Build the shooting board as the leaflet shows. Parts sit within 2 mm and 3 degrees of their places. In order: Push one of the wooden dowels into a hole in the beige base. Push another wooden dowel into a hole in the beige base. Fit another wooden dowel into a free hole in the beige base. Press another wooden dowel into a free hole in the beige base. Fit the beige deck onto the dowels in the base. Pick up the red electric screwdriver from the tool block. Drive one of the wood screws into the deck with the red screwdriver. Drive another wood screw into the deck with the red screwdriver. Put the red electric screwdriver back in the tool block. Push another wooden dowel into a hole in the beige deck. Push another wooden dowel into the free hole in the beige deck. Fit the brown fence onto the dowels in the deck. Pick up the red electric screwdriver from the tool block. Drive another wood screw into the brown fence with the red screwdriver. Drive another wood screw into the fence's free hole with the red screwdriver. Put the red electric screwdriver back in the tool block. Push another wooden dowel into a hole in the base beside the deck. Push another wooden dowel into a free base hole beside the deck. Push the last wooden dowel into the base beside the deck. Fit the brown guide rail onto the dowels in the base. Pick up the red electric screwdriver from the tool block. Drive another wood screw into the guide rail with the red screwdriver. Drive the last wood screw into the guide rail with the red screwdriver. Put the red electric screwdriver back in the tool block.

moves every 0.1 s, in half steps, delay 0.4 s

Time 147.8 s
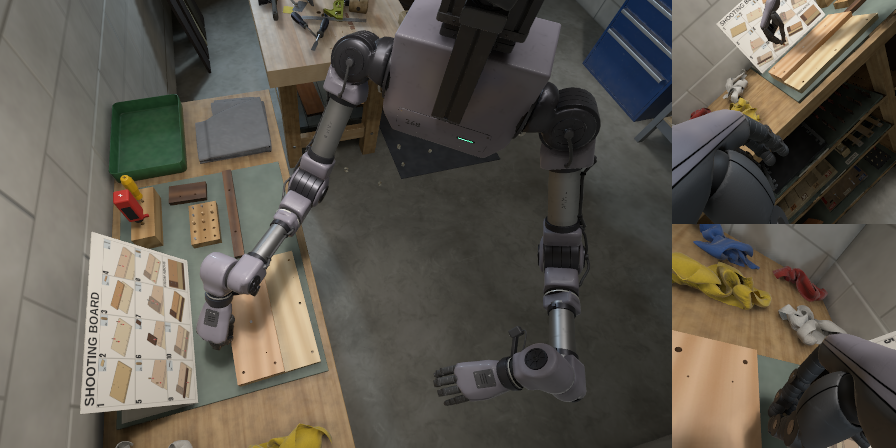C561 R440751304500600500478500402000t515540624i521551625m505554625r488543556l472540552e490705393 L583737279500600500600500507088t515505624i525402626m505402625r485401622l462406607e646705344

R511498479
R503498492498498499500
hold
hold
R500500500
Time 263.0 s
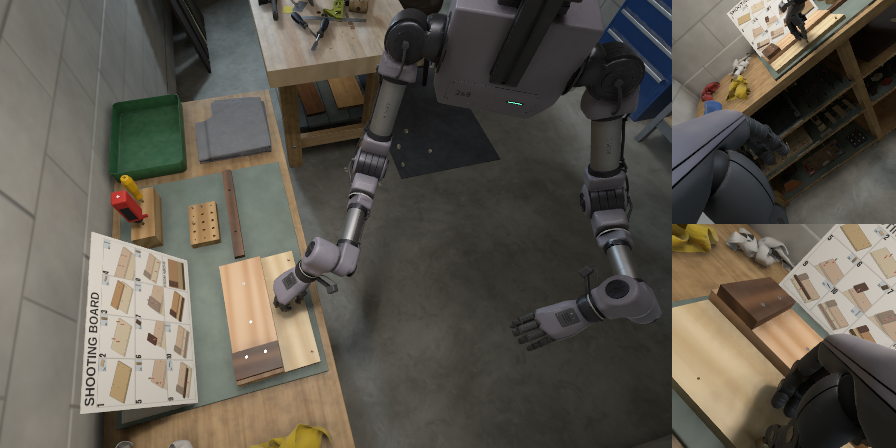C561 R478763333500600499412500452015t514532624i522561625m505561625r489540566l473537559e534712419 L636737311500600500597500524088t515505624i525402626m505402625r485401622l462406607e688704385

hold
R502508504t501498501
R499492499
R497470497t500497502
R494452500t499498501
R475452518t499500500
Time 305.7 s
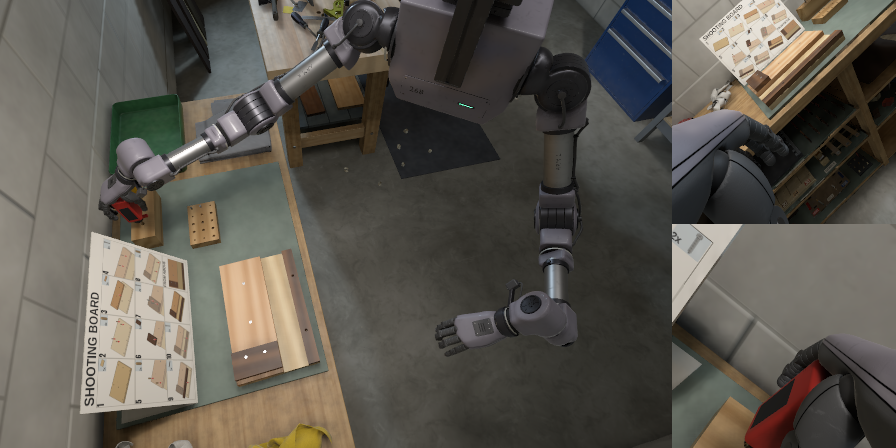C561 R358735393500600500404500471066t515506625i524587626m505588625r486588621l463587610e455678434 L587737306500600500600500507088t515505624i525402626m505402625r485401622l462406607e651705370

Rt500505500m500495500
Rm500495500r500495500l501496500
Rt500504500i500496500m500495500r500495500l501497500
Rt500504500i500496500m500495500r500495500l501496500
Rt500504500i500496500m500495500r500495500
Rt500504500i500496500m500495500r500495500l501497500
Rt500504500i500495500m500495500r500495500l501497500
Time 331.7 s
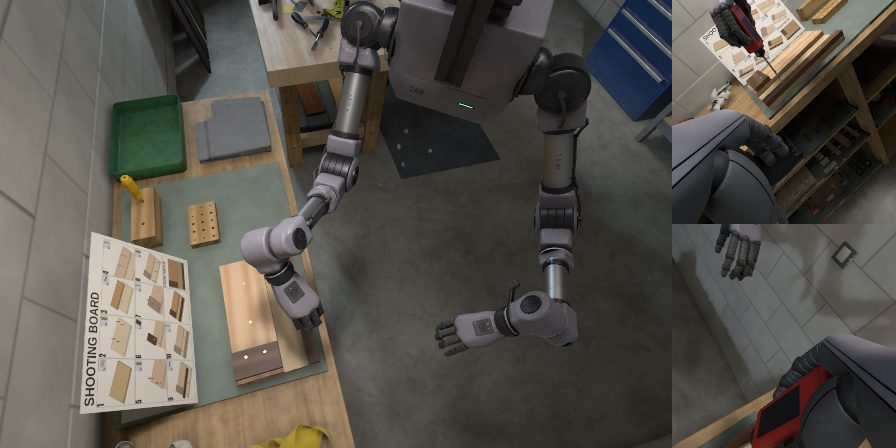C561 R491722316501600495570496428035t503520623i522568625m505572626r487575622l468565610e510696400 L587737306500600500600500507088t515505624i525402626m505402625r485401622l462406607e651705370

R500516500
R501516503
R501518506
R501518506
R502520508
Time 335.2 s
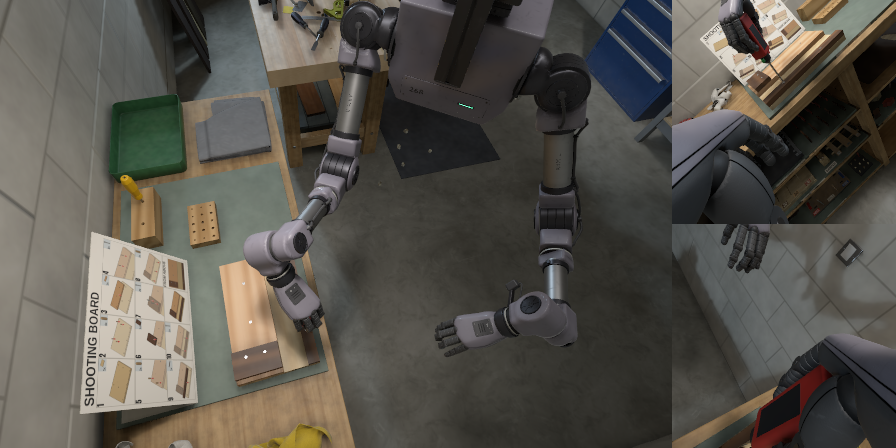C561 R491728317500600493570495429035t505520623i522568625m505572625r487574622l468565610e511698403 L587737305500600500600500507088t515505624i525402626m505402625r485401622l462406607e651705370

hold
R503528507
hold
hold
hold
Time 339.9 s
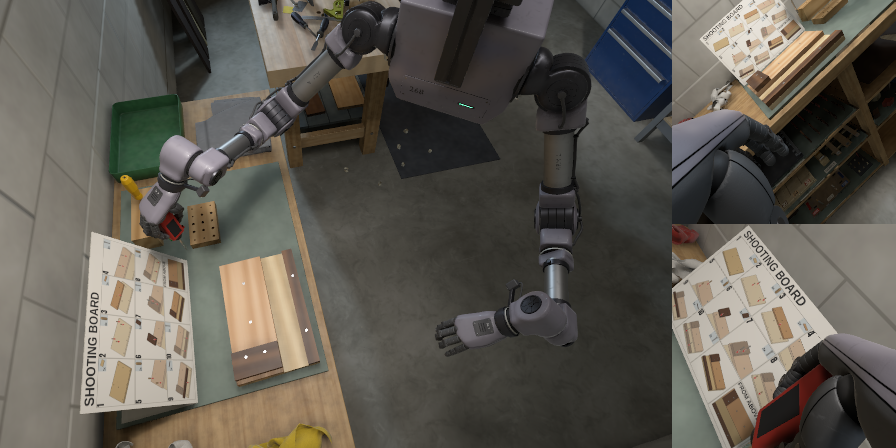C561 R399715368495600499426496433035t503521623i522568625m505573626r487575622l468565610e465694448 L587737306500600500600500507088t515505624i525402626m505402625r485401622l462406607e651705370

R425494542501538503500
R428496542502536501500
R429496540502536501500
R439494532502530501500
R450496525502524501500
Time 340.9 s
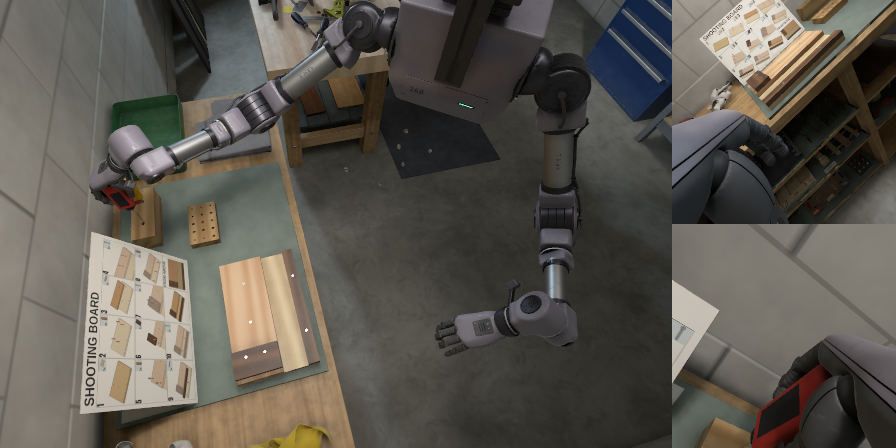C561 R361714390496600502400496491035t503521623i522568625m505573626r487575622l468565610e455680436 L587737306500600500600500507088t515505624i525402626m505402625r485401622l462406607e651705370

hold
R500512500501500503500
R500526500
R500526500500498500500
R498514499
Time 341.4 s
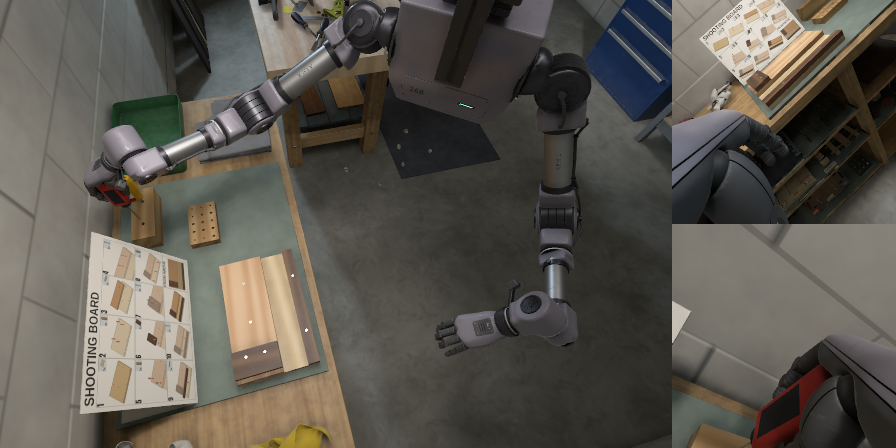C561 R359713391496600502400496497035t503521623i522568625m505573626r487575622l468565610e455678433 L587737306500600500600500507088t515505624i525402626m505402625r485401622l462406607e651705370

R497510501
R500514500
R500518500
R500522500
R500528500
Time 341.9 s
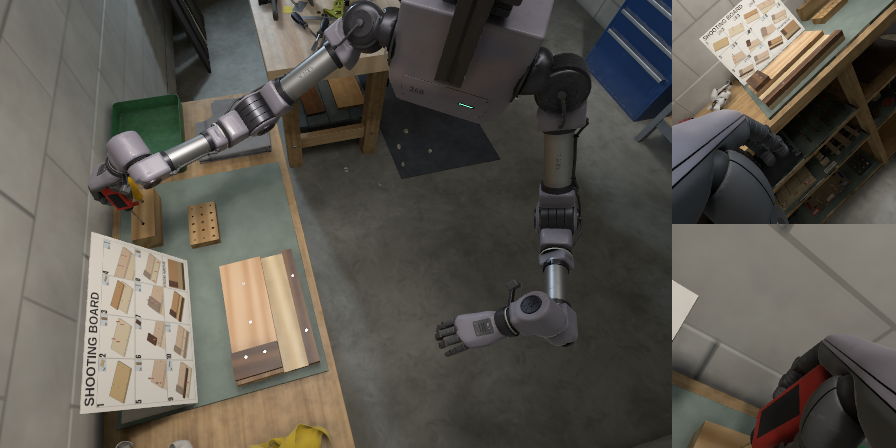C561 R358718391495600502400495496035t503521623i522568625m505573626r487575622l468565610e456679433 L587737306500600500600500507088t515505624i525402626m505402625r485401622l462406607e651705370

R500534500
R500536500
R500536500
R498530499
R498522499
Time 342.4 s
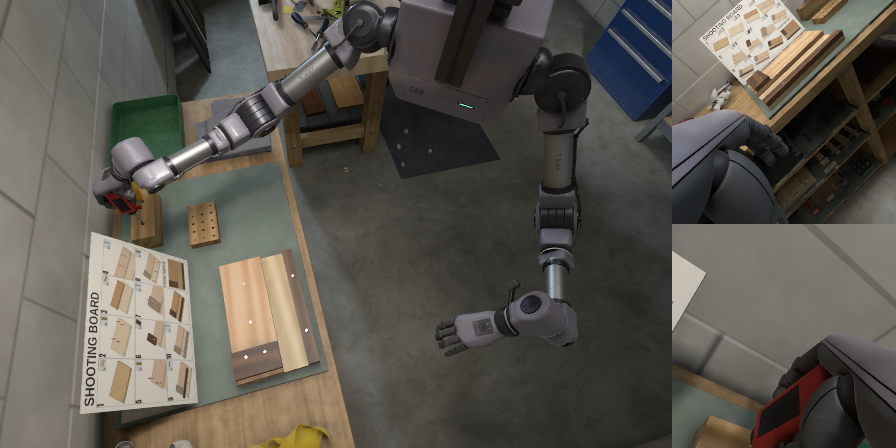C561 R359724391495600502400495496035t503521623i522568625m505573626r487575622l468565610e457680432 L587737306500600500600500507088t515505624i525402626m505402625r485401622l462406607e651705370

R498514499
R500510500
hold
hold
hold
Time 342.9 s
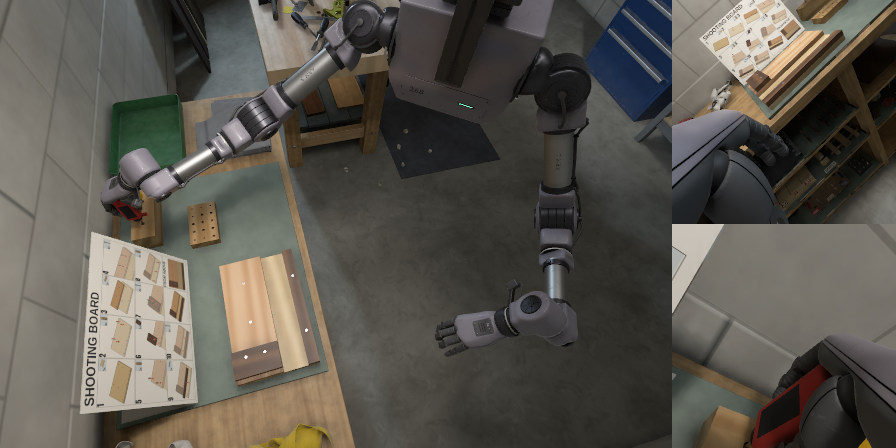C561 R358734391495600502400495496035t503521623i522568625m505573626r487575622l468565610e458680429 L587737306500600500600500507088t515505624i525402626m505402625r485401622l462406607e651705370

hold
R498500499t505528493i499485495m500490497r501496499
R498502499t502510499i500495499m500496499r500499500
R500502500t501500500i500501500m500501500r500501500
Rt501500500l500501500
Rt500500499i500501500m500501500r500501500l500502500
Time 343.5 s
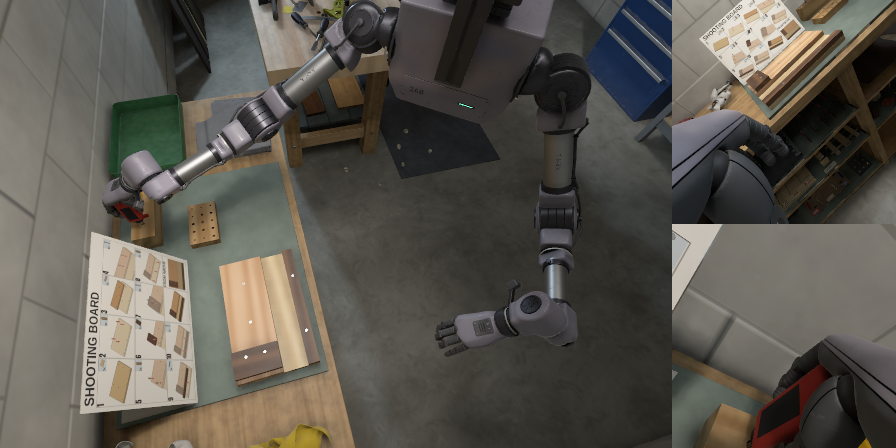C561 R359735391495600502400495496035t503521623i522568625m505573626r487575622l468565610e458680429 L587737306500600500600500507088t515505624i525402626m505402625r485401622l462406607e651705370

Ri500501500m500501500r500501500
Rt500498500i500503500m500503500r500503500l499504500
R500498500t504495501i501507500m500506500r499507500l498508500
R500482500t508492501i501509500m500508499r499510500l497512500
R500462500t512490501i501511500m500510499r499513499l497514500
R500442500t508492501i501511500m500510500r499511499l497513500
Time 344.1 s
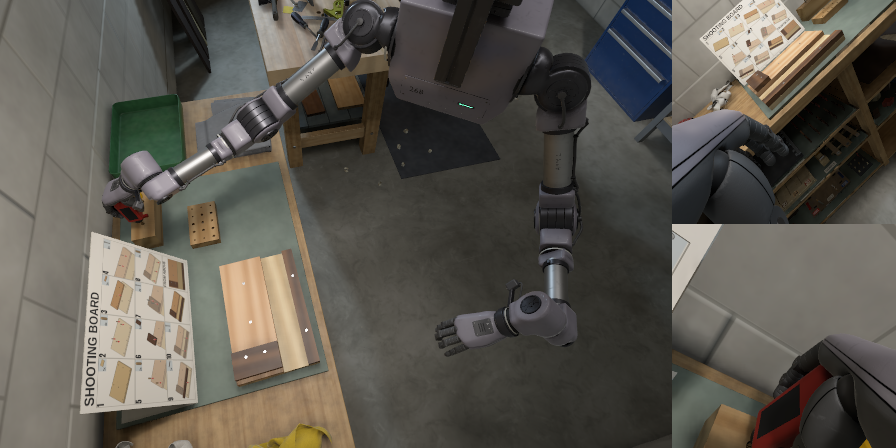C561 R358735391495600502400495496040t502518622i523570625m505575626r487577622l468567610e458680428 L587737306500600500600500507088t515505624i525402626m505402625r485401622l462406607e651705370

R500428500r500505500
R503418502m500502500
R512416503498500499500t501500500m500499500r500498500
R538434508r500497500
R564458515r500497500
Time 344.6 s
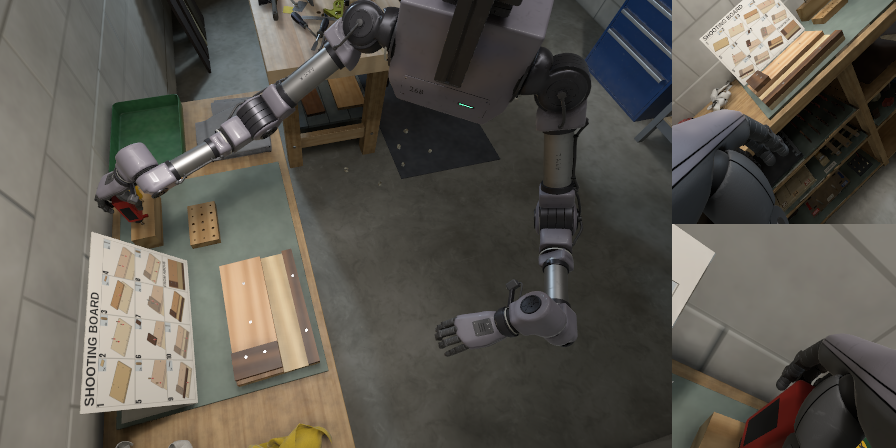C561 R359726391495600502400495496065t514506624i524585625m505588625r485592621l464586610e457680431 L587737306500600500600500507088t515505624i525402626m505402625r485401622l462406607e651705370

R582480520r500497500
R585490519
R573494516
R558496514
R541498510
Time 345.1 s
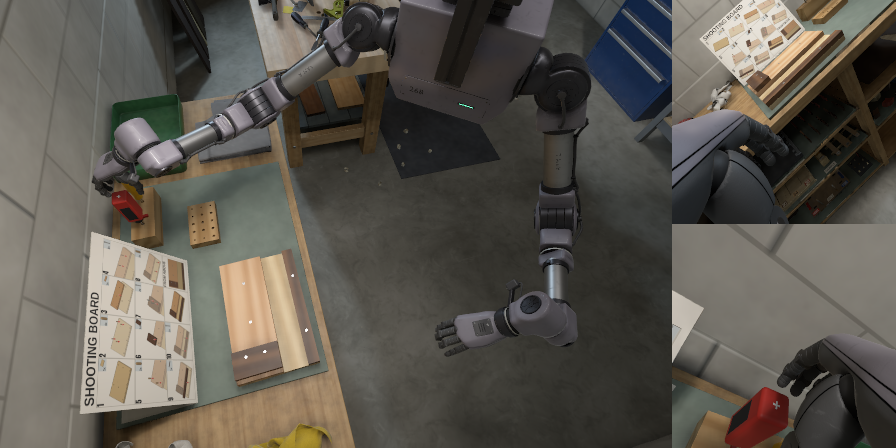C561 R368709394494600502400495496067t515506624i524587625m505588626r485589622l463588609e456683443 L587737306500600500600500507088t515505624i525402626m505402625r485401622l462406607e650705370

R527500506
R512498503
hold
hold
hold
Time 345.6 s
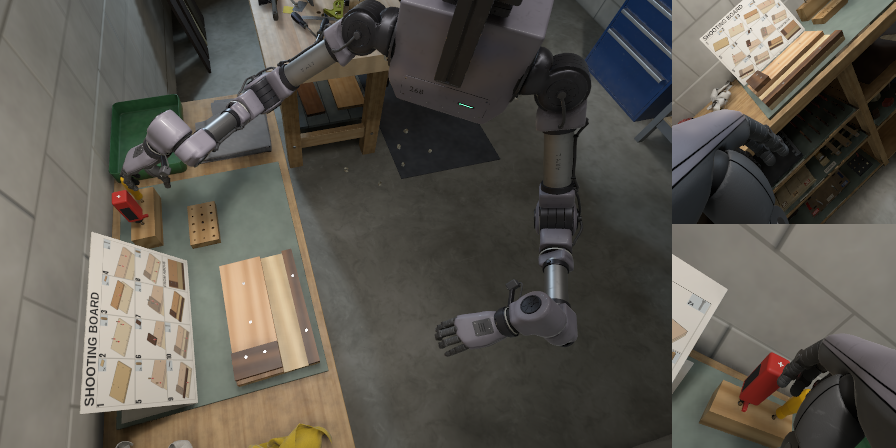C561 R384708397495600502400495496067t515506624i524587625m505588626r486588621l463588609e457686461 L587737306500600501600500507088t515505624i525402626m505402625r485401622l462406607e650705370

hold
hold
hold
hold
hold
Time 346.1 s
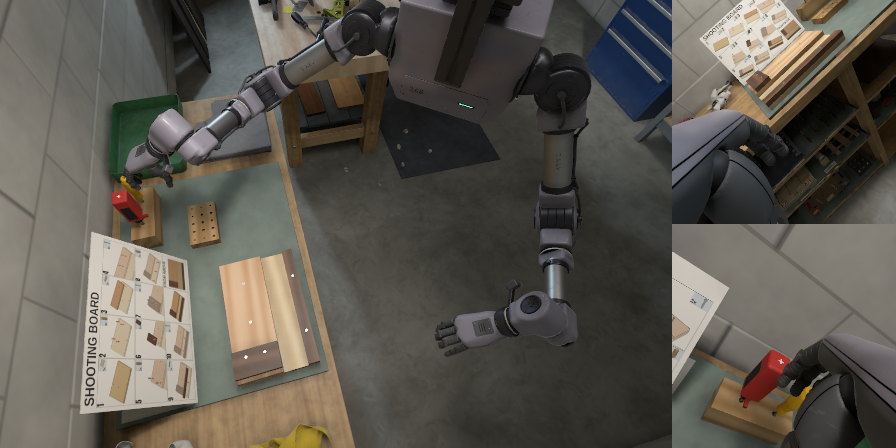C561 R385707398495600502400495496067t515506624i524587625m505588626r486588621l463588609e457686463 L587737306500600500600500507088t515505624i525402626m505402625r485401622l462406607e651705370

hold
hold
hold
hold
hold
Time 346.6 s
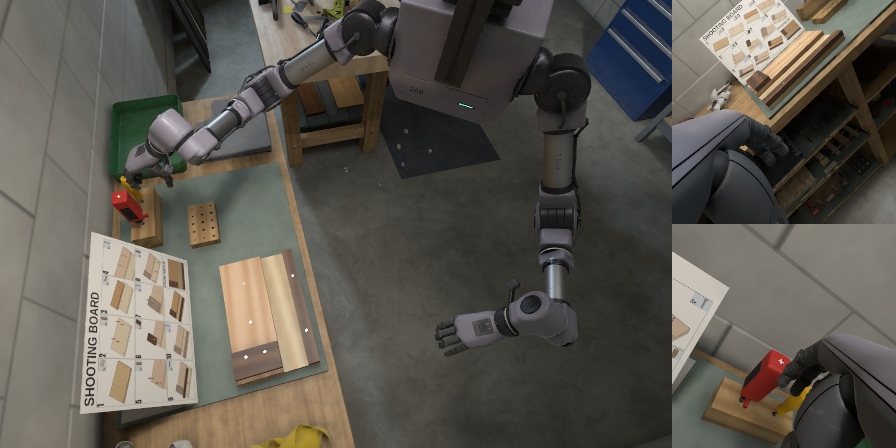C561 R385707398495600502400495496067t515506624i524587625m505588626r486588621l463588609e457686463 L587737306500600500600500507088t515505624i525402626m505402625r485401622l462406607e651705370

done
